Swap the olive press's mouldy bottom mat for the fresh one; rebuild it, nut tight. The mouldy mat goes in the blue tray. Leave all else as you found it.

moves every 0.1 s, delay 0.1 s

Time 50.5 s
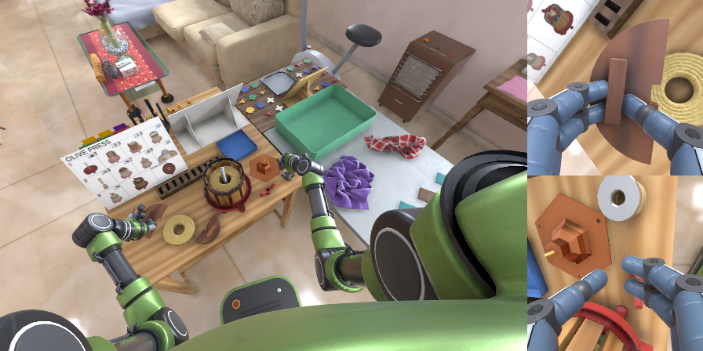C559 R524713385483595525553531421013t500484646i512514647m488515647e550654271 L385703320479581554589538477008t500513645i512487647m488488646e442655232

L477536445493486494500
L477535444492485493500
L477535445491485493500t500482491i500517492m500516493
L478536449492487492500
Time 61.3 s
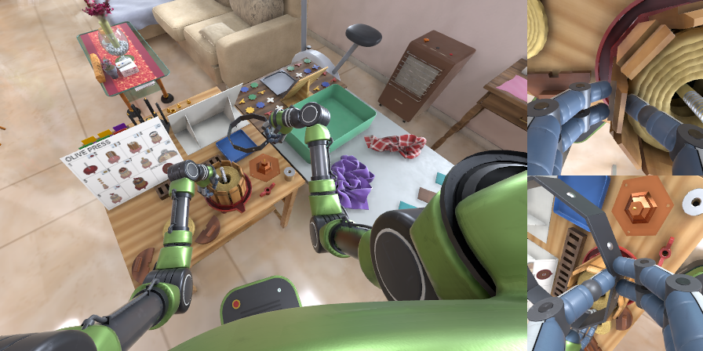C559 R508663393469592522585537462000t500493645i512507646m488507646e547649293 L445707357498600498560503580009t500515645i512489646m488488646e442650258

L499497497
L499491497
L499482498i500512495
L496476494
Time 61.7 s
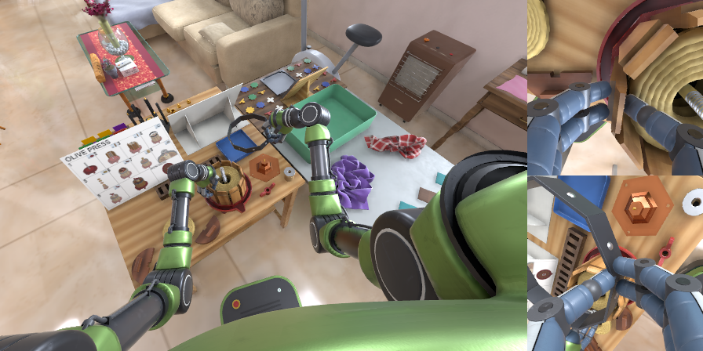C559 R508663393469592522585537462000t500493645i512507646m488507646e547649293 L445706357498600497560504580009t500514644i512488647m488488646e442650257

L490474486
L484476477
L480479472
L483484475
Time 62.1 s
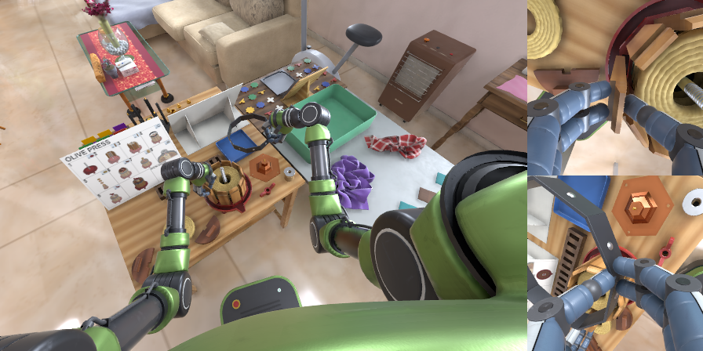C559 R508663393469592522585537462000t500493645i512507646m488507646e547649293 L442699353497600497560504580009t500514644i512488647m488488646e442651254

L489490484
hold
hold
hold
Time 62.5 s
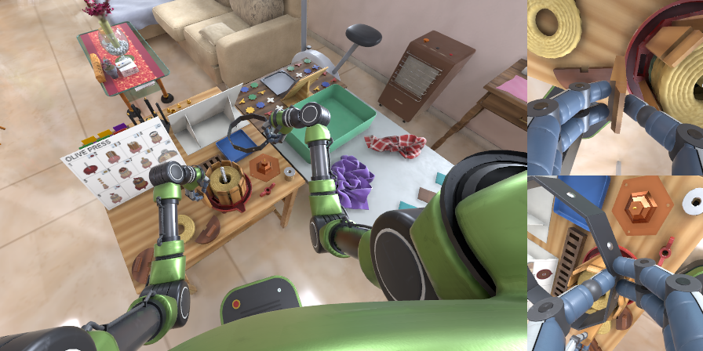C559 R508662393469593522585537462000t500493645i512507646m488507646e547649293 L438695348498600497560503580009t500514644i512488647m488488646e441652250

R500498499
L498501497
L488508492500496500500
L477518487500493501500
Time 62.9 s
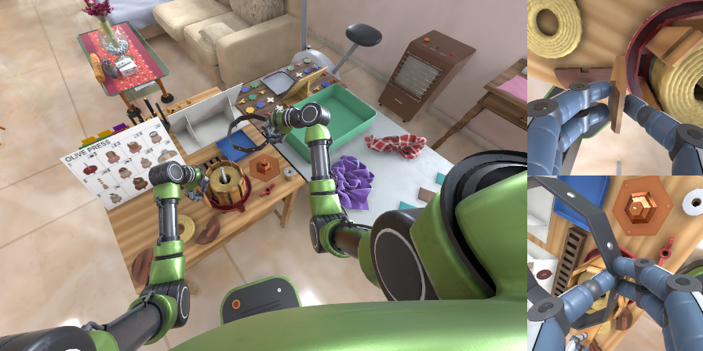C559 R508663393469593522585537462000t500493645i512507646m488507646e547649293 L438695347498600497560504580009t500514644i512488647m488488646e441652250

L469529484500490502500
L468537484500489502500
L477541487500492502500
L487540492
